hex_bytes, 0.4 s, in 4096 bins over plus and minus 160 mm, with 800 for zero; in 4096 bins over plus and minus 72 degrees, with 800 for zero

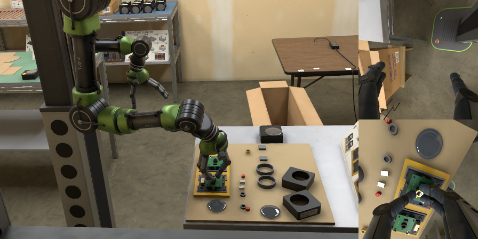R 61 774 1133, -1 100 0, -94 -1 -33, 5, tips 0 -12 144, 12 10 146, -12 10 146. L -171 731 1646, 33 94 -4, -94 34 11, 126, tips 0 75 145, 12 -74 147, -12 -74 147. Base. Camera 1762, -3 45 89, 100 6 0

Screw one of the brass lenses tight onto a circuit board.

7FA8038037FF8055AAEDA8007AE81380083B811800844812800800800800800800000800800800800800800800800800800800800
